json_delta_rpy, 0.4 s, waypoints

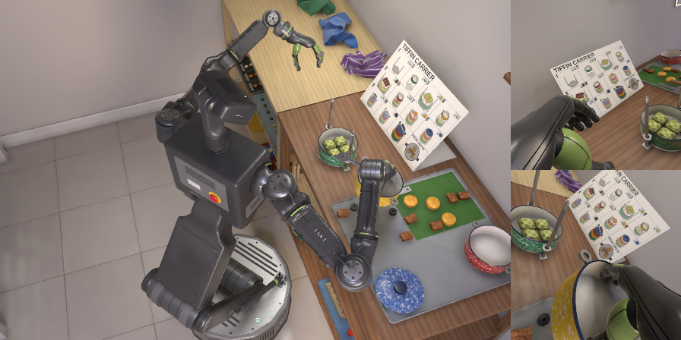R 304 -404 994, -1 1 -100, 100 2 -1, 96, tips 8 -9 121, 22 116 118, 4 116 119, -13 119 114, -28 115 94. L 606 39 1066, -23 -39 -89, -60 78 -19, 60, tips 15 -9 125, 21 -85 125, 4 -84 125, -12 -85 122, -27 -87 109. Base. Camera -630 -669 2286, 47 38 -80, 59 -81 -4

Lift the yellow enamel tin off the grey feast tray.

{"right": {"position": {"x": 62.4, "y": 59.5, "z": 55.8}, "rotation": {"roll": 0.1, "pitch": 0.1, "yaw": -0.6}, "thumb": {"thumb_x": 5.6, "thumb_y": -35.1, "thumb_z": -23.2}, "index": {"index_x": 0.0, "index_y": 8.0, "index_z": -4.0}, "middle": {"middle_x": 0.1, "middle_y": 19.7, "middle_z": -9.9}, "ring": {"ring_x": 0.1, "ring_y": 7.1, "ring_z": -4.0}, "little": {"little_x": -0.8, "little_y": 1.6, "little_z": -1.4}}, "left": {"position": {"x": -0.1, "y": -0.2, "z": 0.8}, "rotation": {"roll": -0.1, "pitch": 0.0, "yaw": 0.0}, "thumb": {"thumb_x": -0.3, "thumb_y": 0.0, "thumb_z": 0.0}, "index": {"index_x": 0.0, "index_y": -0.4, "index_z": -0.3}, "middle": {"middle_x": 0.0, "middle_y": -0.2, "middle_z": 0.0}, "ring": {"ring_x": -0.1, "ring_y": -0.4, "ring_z": 0.0}, "little": {"little_x": 0.1, "little_y": 0.2, "little_z": 0.0}}, "base": {"forward": -0.2, "left": 0.1, "turn_left": 0.0}}
